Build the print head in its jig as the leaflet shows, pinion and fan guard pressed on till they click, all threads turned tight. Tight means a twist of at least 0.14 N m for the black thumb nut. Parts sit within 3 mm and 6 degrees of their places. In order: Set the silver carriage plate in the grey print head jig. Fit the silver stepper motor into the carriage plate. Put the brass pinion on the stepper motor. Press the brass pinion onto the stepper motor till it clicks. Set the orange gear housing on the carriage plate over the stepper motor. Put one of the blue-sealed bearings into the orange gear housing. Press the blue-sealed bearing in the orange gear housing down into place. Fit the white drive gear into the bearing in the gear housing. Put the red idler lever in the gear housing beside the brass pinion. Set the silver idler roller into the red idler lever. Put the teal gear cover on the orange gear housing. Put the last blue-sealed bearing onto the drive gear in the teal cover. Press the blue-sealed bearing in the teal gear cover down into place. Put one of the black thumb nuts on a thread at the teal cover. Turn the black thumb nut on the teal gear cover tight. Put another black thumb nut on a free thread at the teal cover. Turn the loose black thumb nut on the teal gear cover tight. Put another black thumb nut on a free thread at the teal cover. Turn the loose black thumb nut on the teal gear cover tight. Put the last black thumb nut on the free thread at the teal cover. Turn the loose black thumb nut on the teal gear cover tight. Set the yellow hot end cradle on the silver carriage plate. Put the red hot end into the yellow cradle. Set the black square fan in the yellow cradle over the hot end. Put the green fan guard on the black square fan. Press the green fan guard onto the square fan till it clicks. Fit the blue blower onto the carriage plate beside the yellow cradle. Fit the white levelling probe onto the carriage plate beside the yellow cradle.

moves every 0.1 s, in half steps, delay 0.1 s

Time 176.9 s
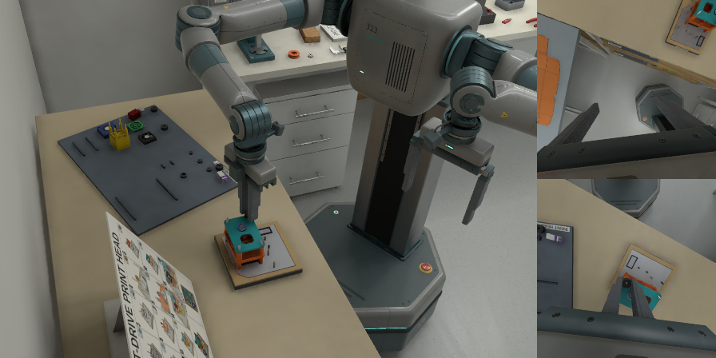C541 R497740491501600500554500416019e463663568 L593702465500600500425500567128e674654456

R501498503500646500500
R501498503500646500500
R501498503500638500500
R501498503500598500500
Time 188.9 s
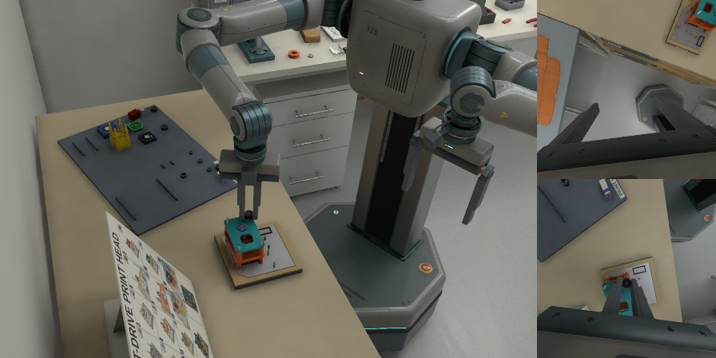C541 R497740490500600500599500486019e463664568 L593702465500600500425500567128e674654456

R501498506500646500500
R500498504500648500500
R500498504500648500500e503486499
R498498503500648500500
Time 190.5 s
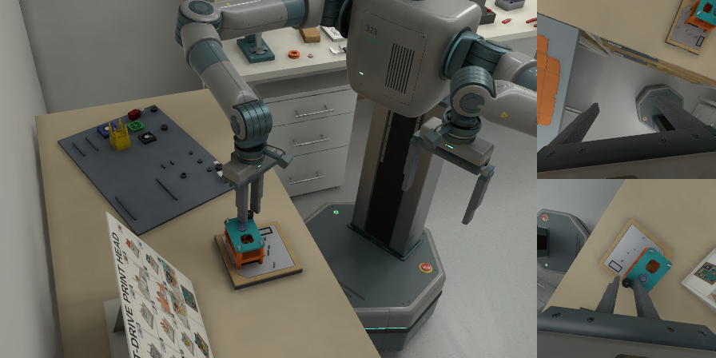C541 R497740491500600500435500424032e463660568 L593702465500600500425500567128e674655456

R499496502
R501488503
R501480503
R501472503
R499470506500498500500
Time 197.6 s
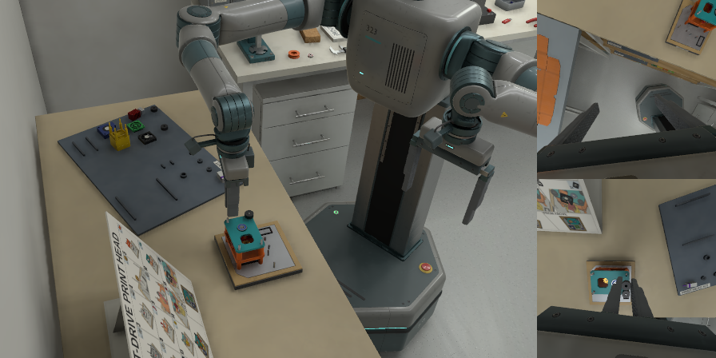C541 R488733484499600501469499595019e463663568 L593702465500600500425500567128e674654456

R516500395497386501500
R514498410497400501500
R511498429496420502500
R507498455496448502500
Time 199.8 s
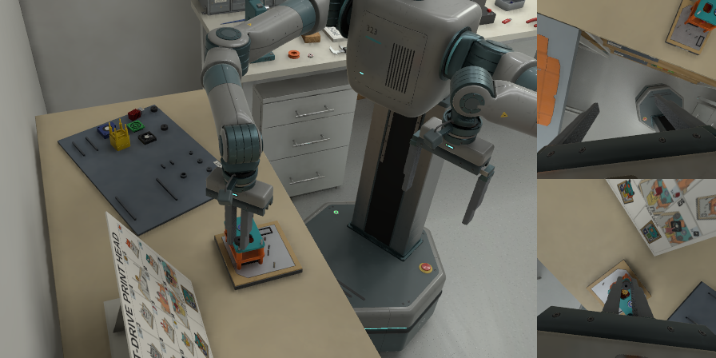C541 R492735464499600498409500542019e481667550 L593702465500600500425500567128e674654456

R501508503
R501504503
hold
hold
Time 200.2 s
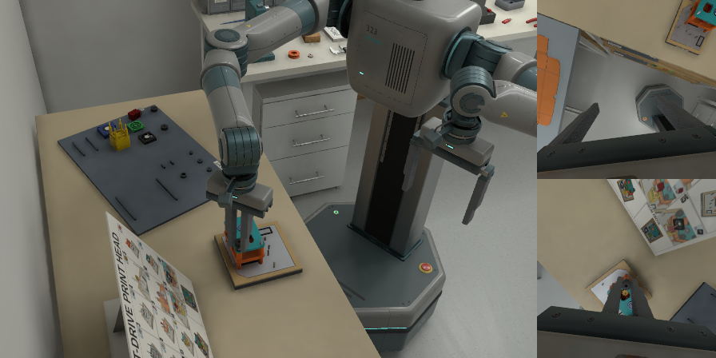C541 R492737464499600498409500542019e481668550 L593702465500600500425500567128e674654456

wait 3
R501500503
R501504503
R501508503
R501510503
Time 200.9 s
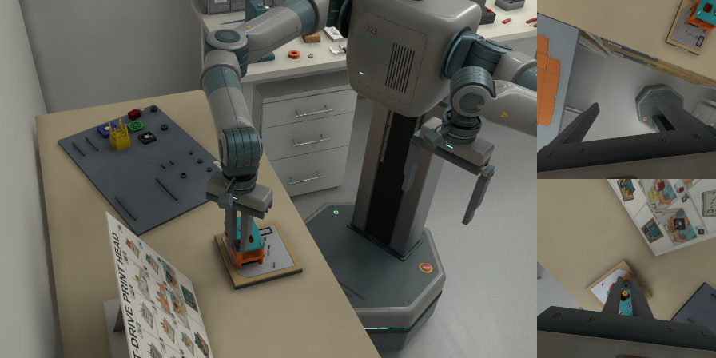C541 R492738464499600498409500542019e481668550 L593702465500600500425500567128e674654456

R501508503
R501506503
hold
hold
hold
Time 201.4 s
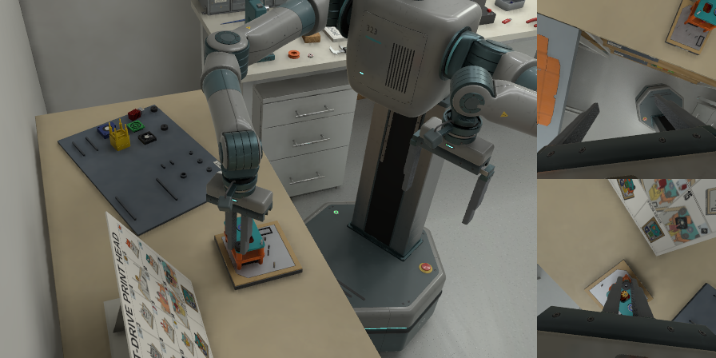C541 R492739464499600499409500542019e481669550 L593702465500600500425500567128e674654456

R497500505500548500500
R496500507500594500500
R495500508500632500500
R496500510500640500500
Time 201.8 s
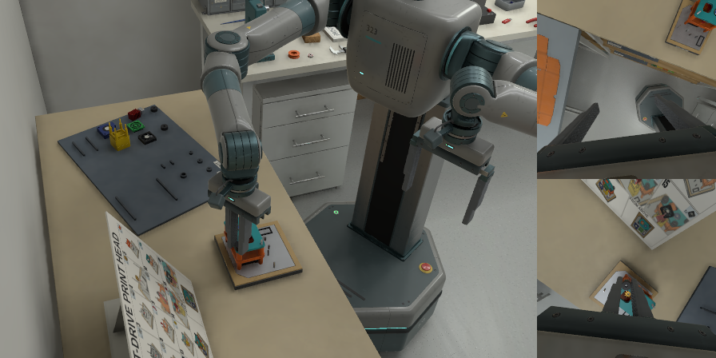C541 R492739464499600499426500568019e481669550 L593702465500600500425500567128e674654456

R496500510500644500500
R498500511500644500500e506496494
R501500510500644500500e506494499
R501500510499642502500
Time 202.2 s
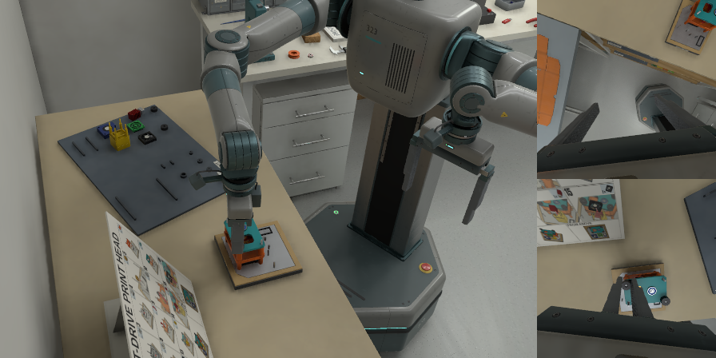C541 R491739465499600500501500600019e481668550 L593702465500600500425500567128e674654456

R504500509500642500500
R504500509500642500500
R505500508500644500500
R506500506500644500500
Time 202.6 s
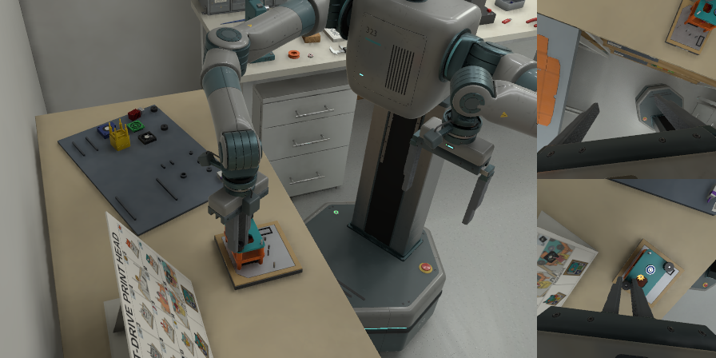C541 R492739466499600501575500566019e481667550 L593702465500600500425500567128e674655456

R506500506500644500500
R507500504500642500500
R508500503500642500500
R506500501500642500500
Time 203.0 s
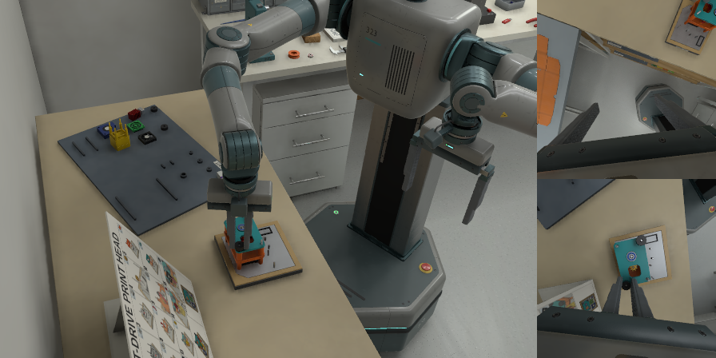C541 R493739467501600502599500489019e481666550 L593702465500600500425500567128e674655456

R507500500500644500500
R506500499500644500500
R504500498500644500500
R504500498500642500500
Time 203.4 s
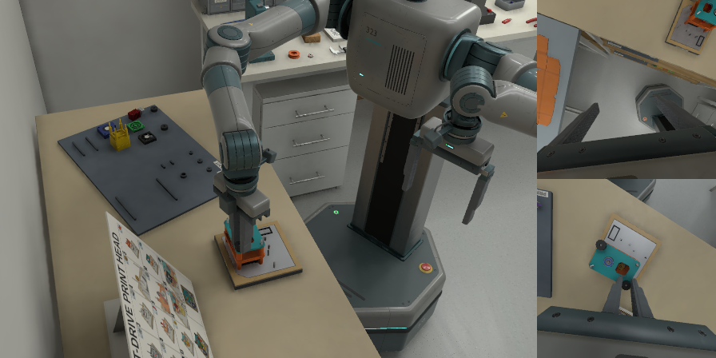C541 R494739466502600501558500418019e481666550 L593702465500600500425500567128e674655456

R502500497500642500500
R499500497500642500500
R499500497500644500500
R497500498500644500500
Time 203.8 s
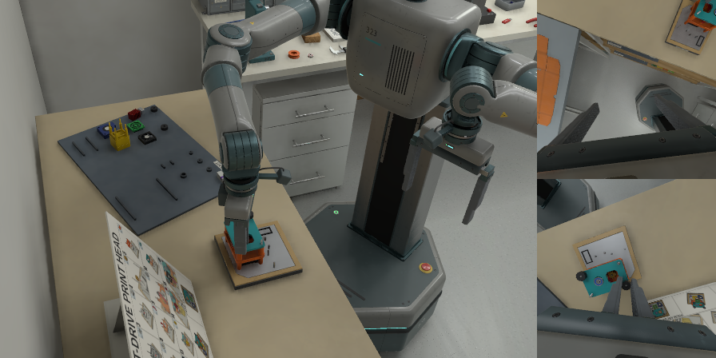C541 R494740465502600500478500402019e482665550 L593702465500600500425500567128e674655456

R497500498500640500500
R497500501500604500500
R499500502500560500500
hold
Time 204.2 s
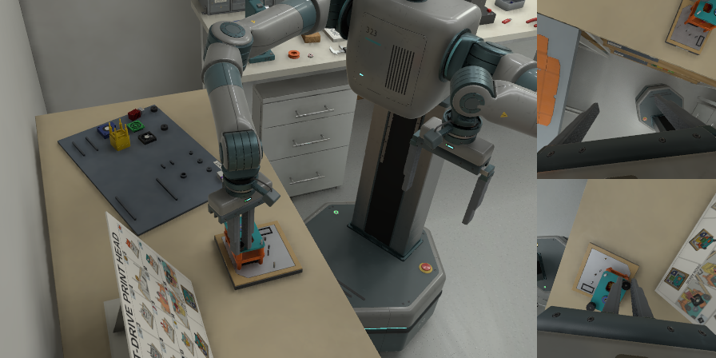C541 R494740464501600499418500442019e482663550 L593702465500600500425500567128e674655456

hold
R501500503
R501500503500496500510
R501500506500460500508
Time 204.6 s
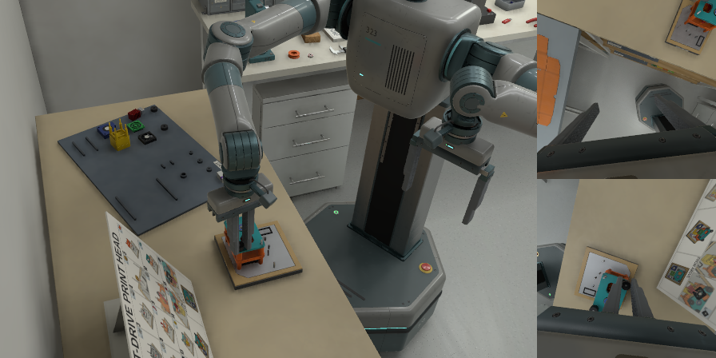C541 R494740464501600499415500447019e482663550 L593702465500600500425500567128e674655456

R500500507500414500500
R502498508500376500500
R499496509499358502500
R499496509499354502500
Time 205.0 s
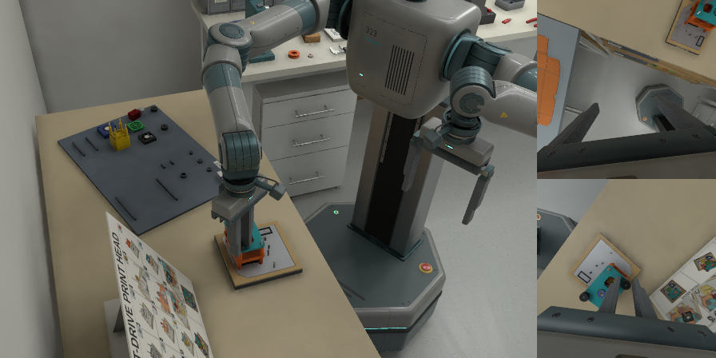C541 R494740465502600500450500413027e482664550 L593702465500600500425500567128e674655456

R497496508499354502500
R497498505501354503500
R495498504499354502500
R498498503500354500500
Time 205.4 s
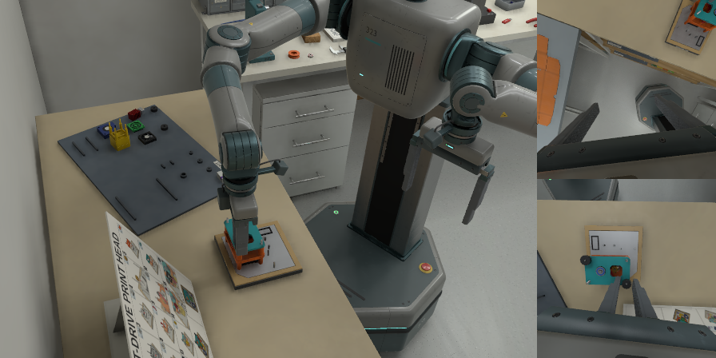C541 R493740465501600500533500406027e481665550 L593702465500600500425500567128e674655456

R498496503500354500500
R499496502500354500500
R499498502500354500500
R501498503500354500500
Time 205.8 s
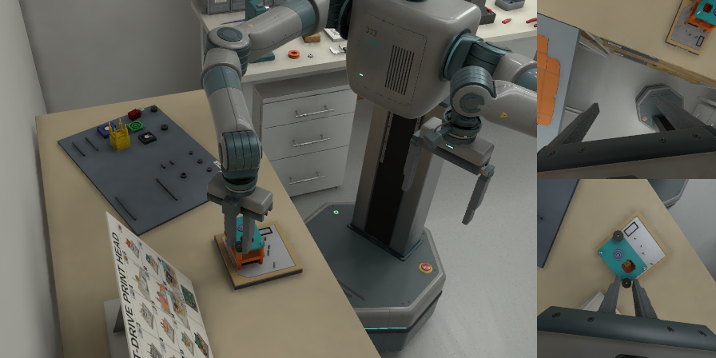C541 R493739465500600501593500463027e482667550 L593702465500600500425500567128e674655456

R501498503500354500500
R500498504500354500500
R500498504500354500500
R500498504500356500500
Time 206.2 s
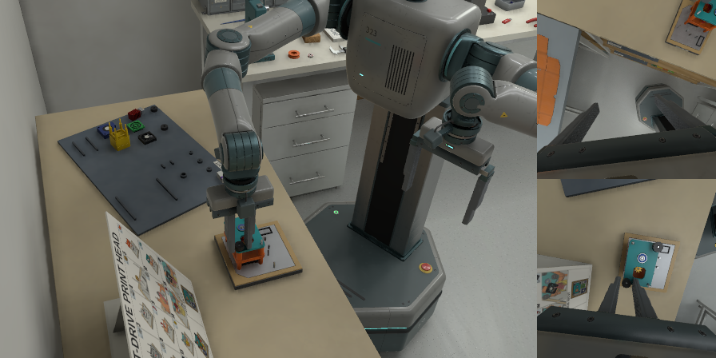C541 R493740465500600501589500546027e482668550 L593702465500600500425500567128e674655456

R501498503500356500500
R501498503500354500500
R501498503500354500500
R501498503500354500500
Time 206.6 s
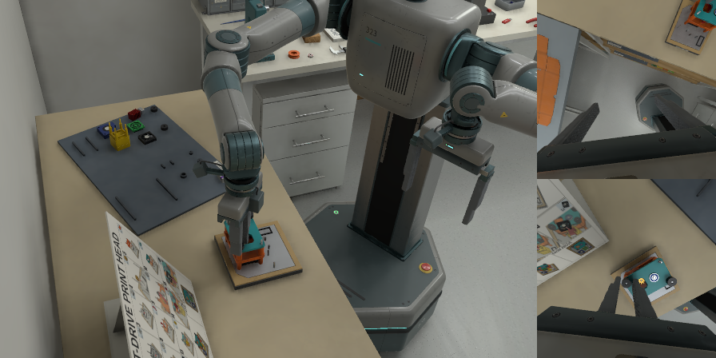C541 R493740465499600500524500597027e481668550 L593702465500600500425500567128e674655456

R500498504500354500500
R500498504500354500500
R498498503500354500500
R499498502500354500500
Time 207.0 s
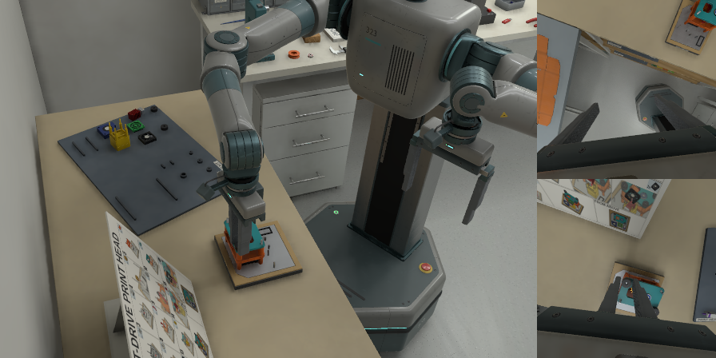C541 R493740465499600499442500582027e481669550 L593702465500600500425500567128e674655456

R501498503502358501500
R501498503502392501500
hold
R501498503500478500500
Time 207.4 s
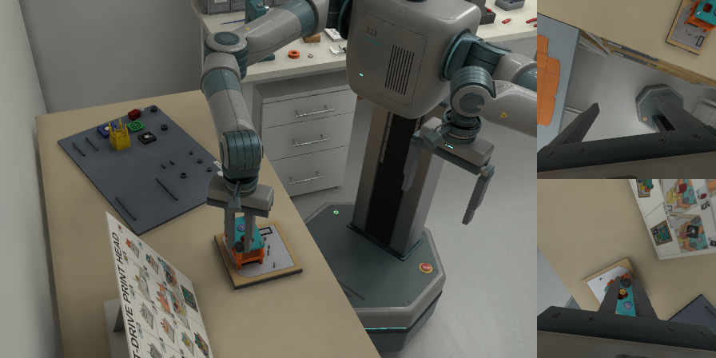C541 R493740465500600500402500520027e481670550 L593702465500600500425500567128e674655456

hold
hold
R500498504500548500488
R500498504500596500500
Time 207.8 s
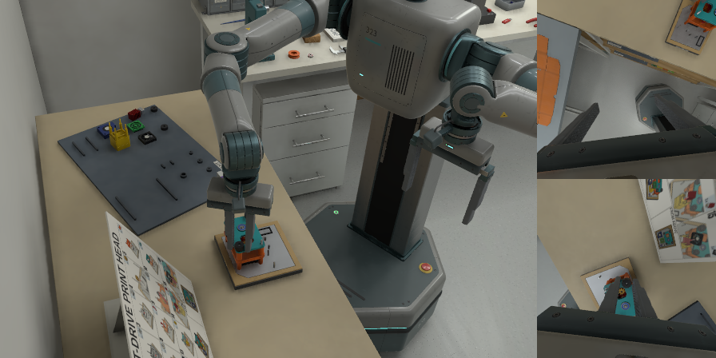C541 R493740465500600500401500516027e481670550 L593702465500600500425500567128e674655456

R500498504500634500500
R500498504498642499500
R500498504497644501500
R500498504500646500494
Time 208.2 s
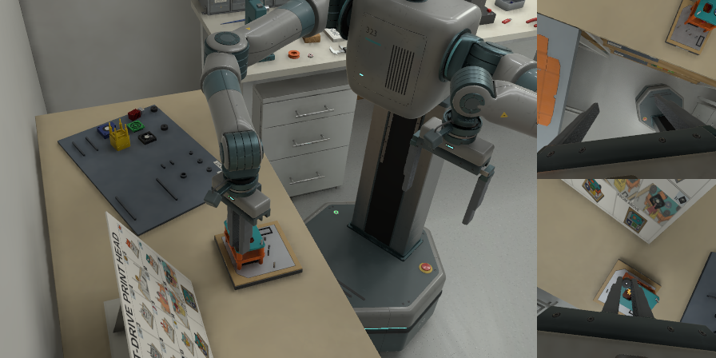C541 R493740465500600500437500578020e481670550 L593702465500600500425500567128e674655456

R500498504500646500500
R501498503500646500500
R501498503500646500500
R500498504500646500500e510490492
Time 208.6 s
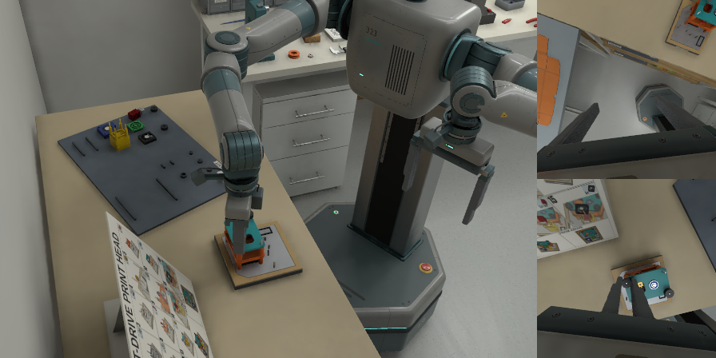C541 R493740465500600500517500598020e481669550 L593702465500600500425500567128e674655456

R500498504500646500500
R500498504500646500500
R501498503500646500500
R501498503500646500500
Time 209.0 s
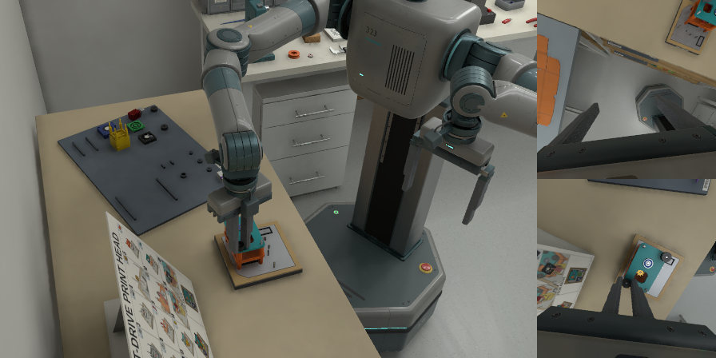C541 R493740465500600501586500551020e481667550 L593702465500600500425500567128e674655456

R501498503500646500500
R501498503500646500500
R501498503500646500500
R501498503499646502500
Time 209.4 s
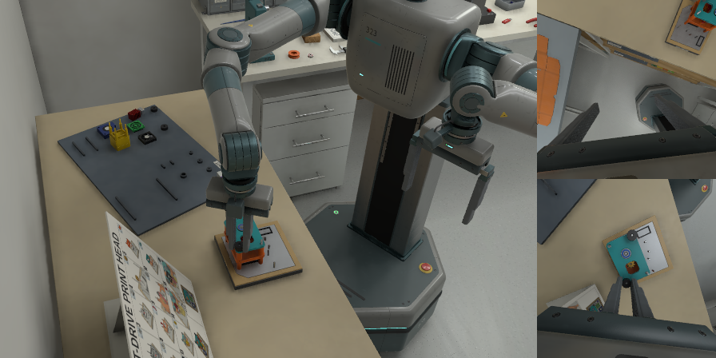C541 R493740465500600501595500469020e482667550 L593702465500600500425500567128e674655456

R501498503499644502500
R501498503500644500500
R501498503500646500500
R501498503500646500500
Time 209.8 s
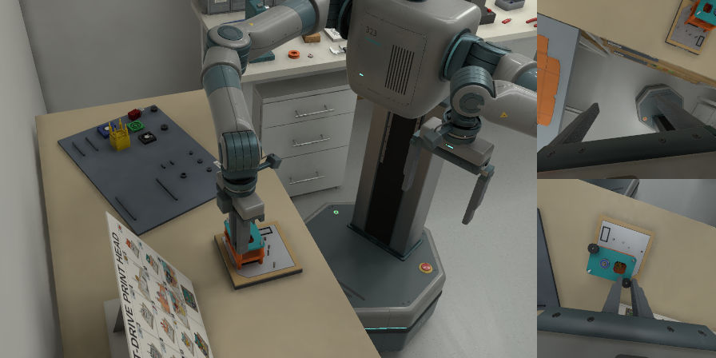C541 R493740465501600500539500408020e482666550 L593702465500600500425500567128e674655456

R501498503500646500500
R501498503500646500500
R501498503500646500500
R501498503500638500500
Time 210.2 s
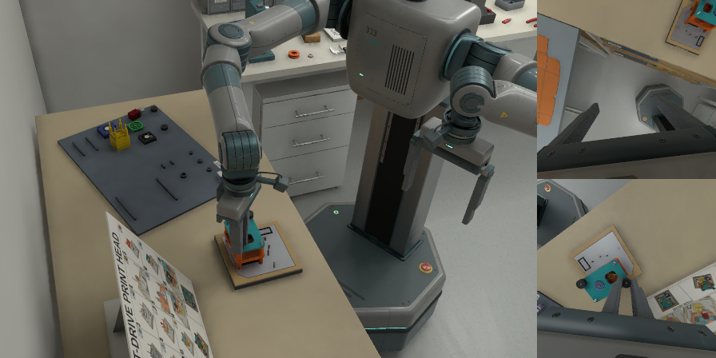C541 R493740465501600500456500410020e482664550 L593702465500600500425500567128e674655456

R501498503500598500500
R501498503500552500500
hold
hold
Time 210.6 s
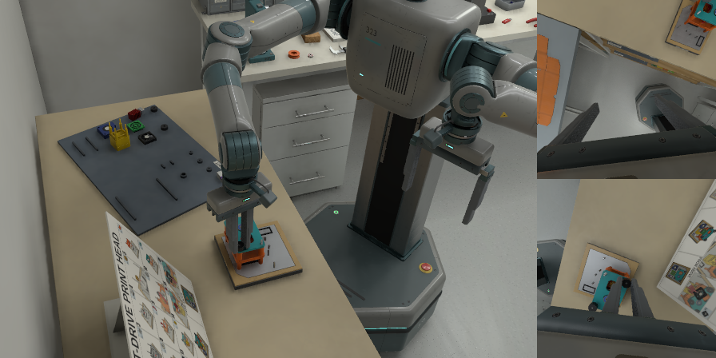C541 R493740465500600500416500445020e482663550 L593702465500600500425500567128e674655456

hold
R501498503500452500510
R501498503500406500508
R501498503500368500500
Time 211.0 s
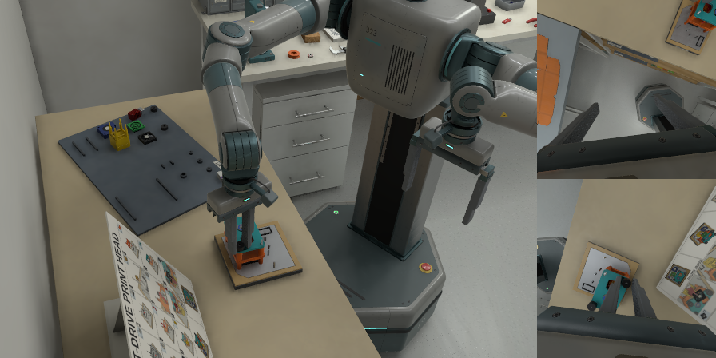C541 R493740465500600500424500436030e482663550 L593702465500600500425500567128e674655456

R500498504500358500500
R500498504500354500500
R500498504500354500500
R500498504500354500500
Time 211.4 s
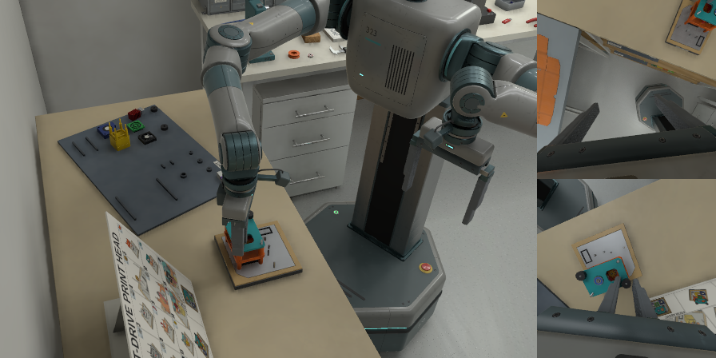C541 R493740465501600500496500400028e482665550 L593702465500600500425500567128e674655456

R501498503500354500500
R501496503498354499500
R501496503498354499500
R500498504500354500500
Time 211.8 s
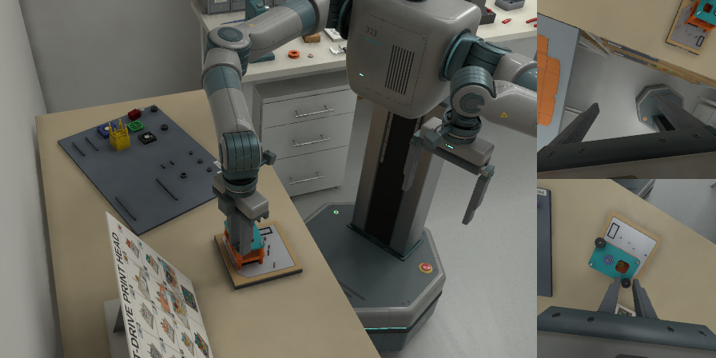C541 R493740465501600501573500431028e482666550 L593702465500600500425500567128e674655456

R500500504500354500500
R501498503500356500500
R499498502500356500500
R499498502500354500500
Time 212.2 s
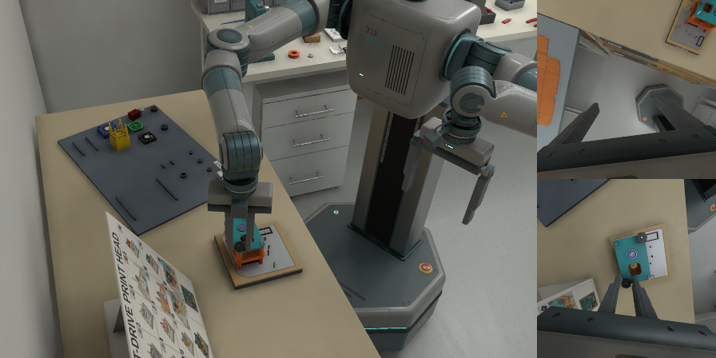C541 R493740465500600501600500509028e482667550 L593702465500600500425500567128e674655456

R500498504500354500500
R500498504500354500500
R500496504500354500500
R501498503500354500500
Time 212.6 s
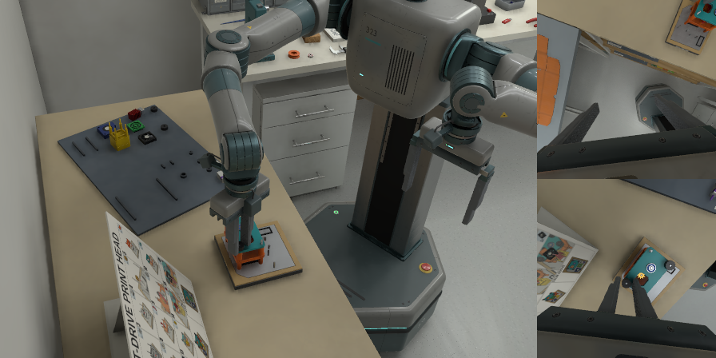C541 R493740465499600501558500581028e481668550 L593702465500600500425500567128e674655456

R501498503500354500500
R501498503500356500500
R500498504500356500500
R500498504500354500500
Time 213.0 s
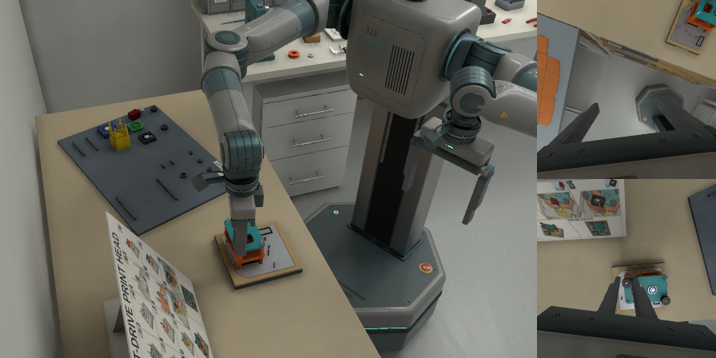C541 R493740465499600500477500597028e481669550 L593702465500600500425500567128e674655456

R500498504500354500500
R499498502500354500500
R499498502500362500500
R501498503500402500500
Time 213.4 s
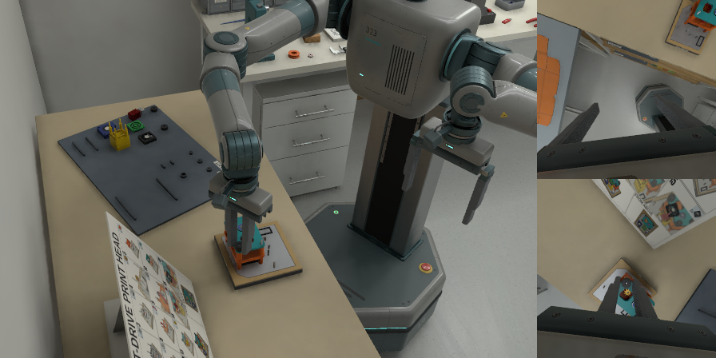C541 R493740465500600499411500547028e480670551 L593702465500600500425500567128e674655456

R501498503500448500500
hold
hold
hold
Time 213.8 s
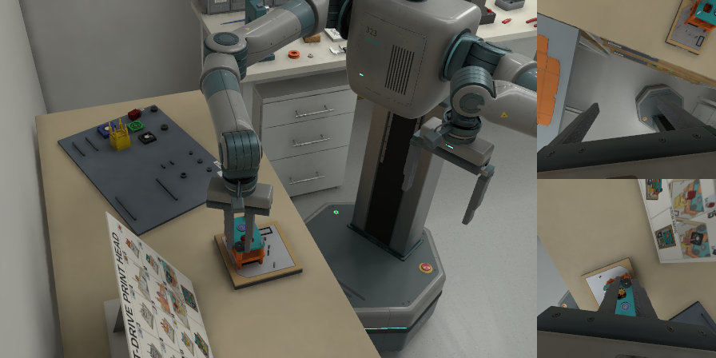C541 R493740465500600500401500515028e481670550 L593702465500600500425500567128e674655456

R500498504500548500488
R500498504500596500500
R500498504500632500500
R500498504500642500500
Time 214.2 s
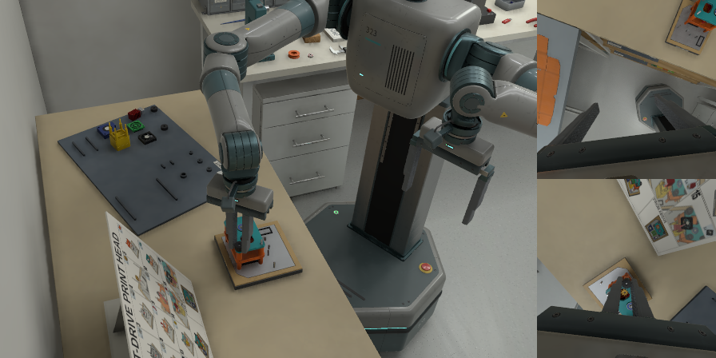C541 R493740465500600500411500546020e481670550 L593702465500600500425500567128e674655456

R501498503500644500500
R501498503500646500494
R501498503500646500500
R501498503500646500500
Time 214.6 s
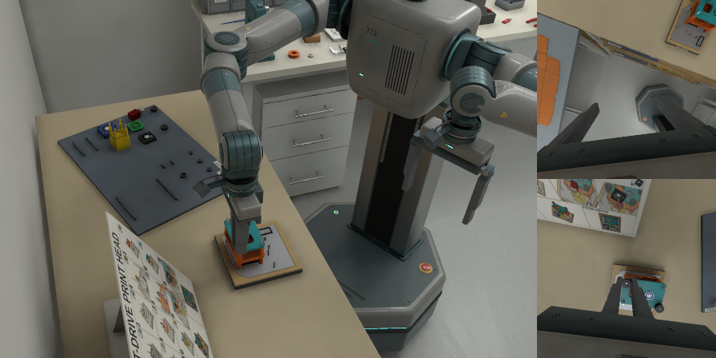C541 R493740465500600500475500597020e481670550 L593702465500600500425500567128e674655456

R501498503500646500500
R501498503500646500500e510494492
R501498503500646500500
R501498503500646500500
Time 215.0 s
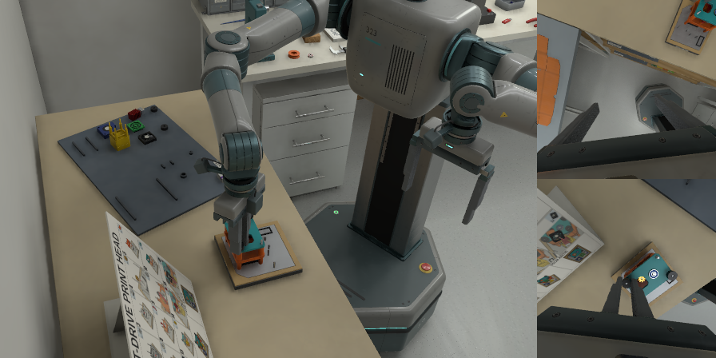C541 R493740465500600500557500582020e481669550 L593702465500600500425500567128e674655456

R501498503500646500500
R501498503500646500500
R501498503500646500500
R501498503500646500500
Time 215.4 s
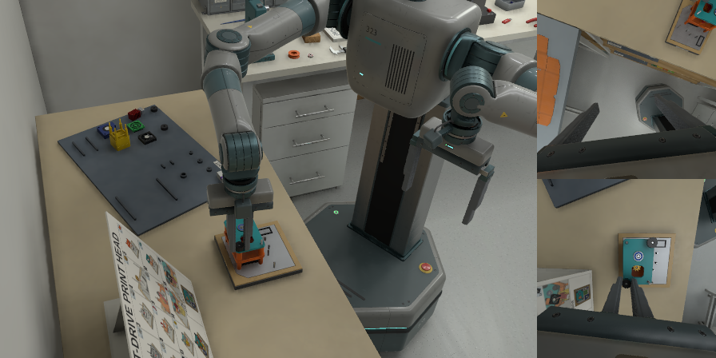C541 R493740465500600501599500511020e482668550 L593702465500600500425500567128e674655456

R501498503500646500500
R501498503499646502500
R501498503499646502500
R501498503499646502500
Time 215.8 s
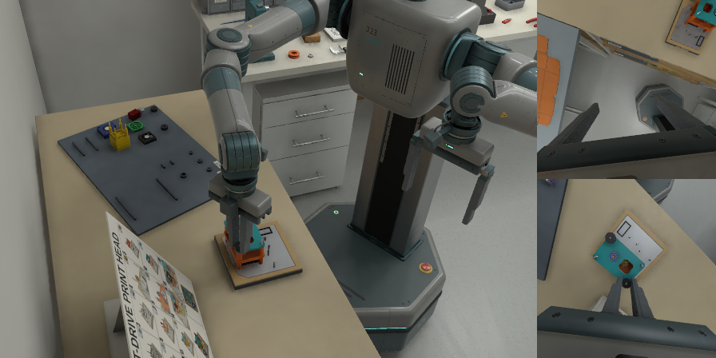C541 R493740465501600501574500432020e482667550 L593702465500600500425500567128e674655456

R501498503500646500500
R501498503500646500500e508492495
R501498503500646500500
R501498503500644500500
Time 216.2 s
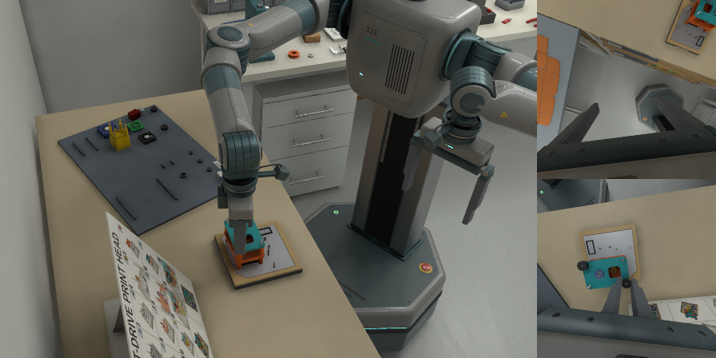C541 R493740465500600500497500400020e481666550 L593702465500600500425500567128e674655456

R501498503500644500500
R501498503500638500500
R500498504499598502500
R500498504499554502500
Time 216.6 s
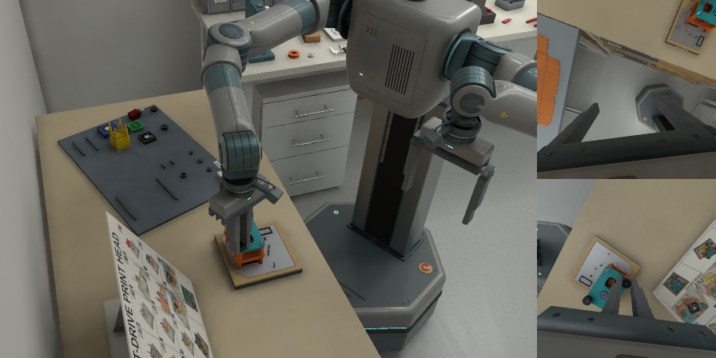C541 R493740465500600500424500435020e482664550 L593702465500600500425500567128e674655456

hold
R500496504500504500500
hold
hold
R501496503500452500510
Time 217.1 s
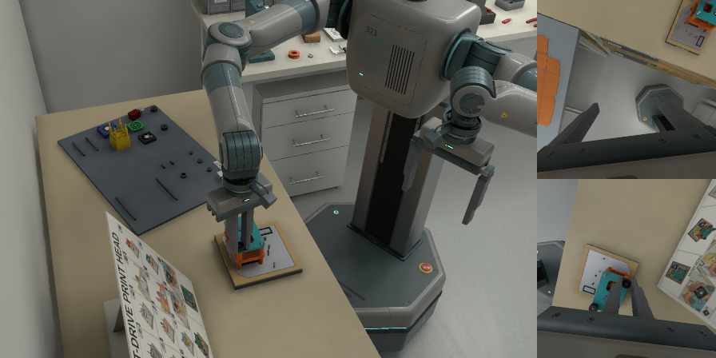C541 R493740465500600500416500446020e482664550 L593702465500600500425500567128e674655456

R501496503500404500508
R501498503500366500500
R500500504500356500500
R500500504500354500500
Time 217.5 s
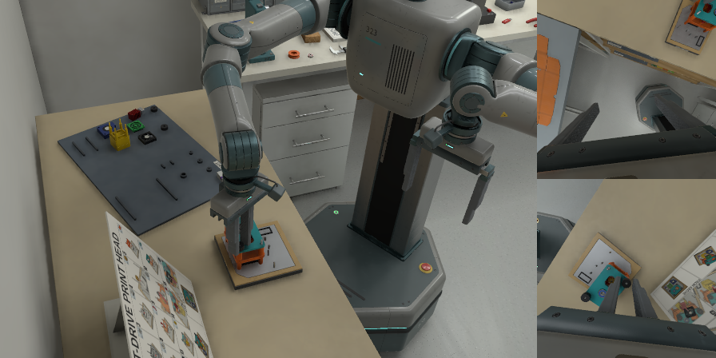C541 R493740465500600500446500416028e482664550 L593702465500600500425500567128e674655456

R500498504500354500500
R501498503500354500500
R501496503500356500500
R501498503500354500500
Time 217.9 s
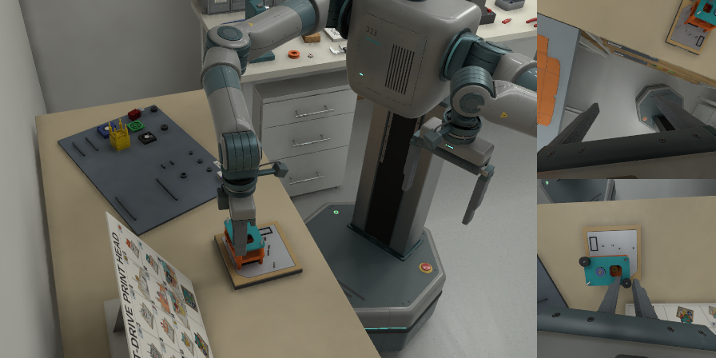C541 R493740465500600500528500404028e481666550 L593702465500600500425500567128e674655456

R501498503500354500500
R500498504500354500500
R501498503500354500500
R500498504500354500500
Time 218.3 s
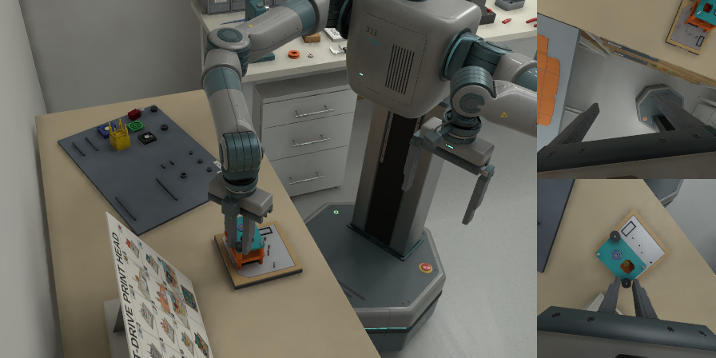C541 R493740465500600501591500458028e482667550 L593702465500600500425500567128e674655456

R501498503500354500500
R501498503500354500500
R499498502500354500500
R498498503500354500500
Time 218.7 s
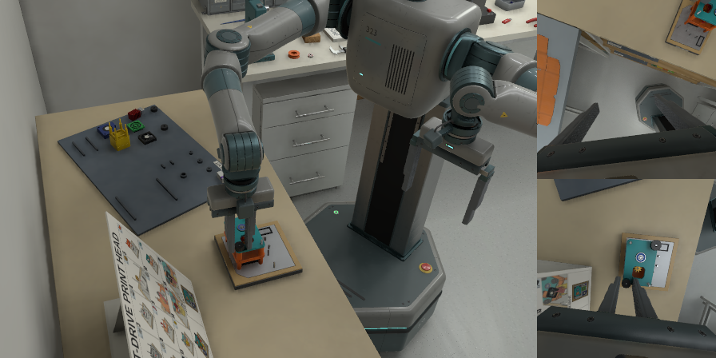C541 R493740465499600501591500541028e482668550 L593702465500600500425500567128e674655456

R498498503500354500500
R500498504501354498500
R501498503501356498500
R501498503500356500500
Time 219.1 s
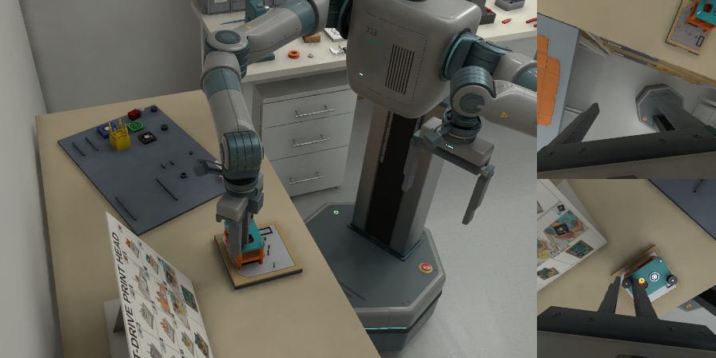C541 R493740465499600500529500596028e481669550 L593702465500600500425500567128e674655456

R501498503500354500500
R500498504500354500500
R500498504500354500500
R501498503500354500500
